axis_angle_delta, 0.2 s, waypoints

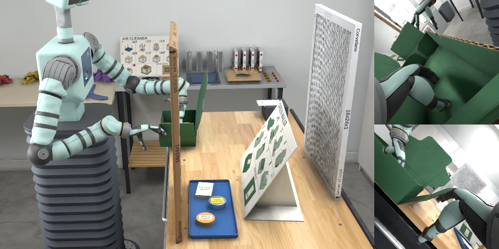R 352 -185 1012, 58 7 -81, 80 9 59, 81, tips 12 -10 103, 17 88 105, 3 96 104. L 462 47 965, 7 -1 -100, 3 100 -1, 51, tips 12 -7 104, 18 -71 105, 3 -71 105. Base. Camera 481 -1935 1821, 1 92 -39, 100 -1 -2

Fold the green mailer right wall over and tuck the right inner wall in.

right position: 0.2 2.9 2.1; rotation: 0.51 -0.41 0.75 0.1; thumb: 0.0 0.0 0.0; index: 0.1 0.1 -0.1; middle: 0.0 -0.6 0.1
left position: 0.0 0.2 -1.0; rotation: 0.99 0.08 -0.08 0.7; gripper: 5.2; thumb: 0.1 0.0 0.0; index: 0.1 -0.1 0.1; middle: 0.0 -0.1 0.0
base: 0.0 0.0 0.0
